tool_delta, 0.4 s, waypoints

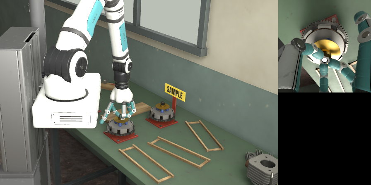R -53 810 1603, 0 100 0, 77 0 -64, 14, tips 0 -16 133, 89 -29 145, 8 14 132, -10 10 131, -95 -31 143. Base. Camera 904, 1 39 92, 100 -4 0

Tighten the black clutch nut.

R499500500500500500486t501518483i500500500m490483485r508485487l495498496 B500500500
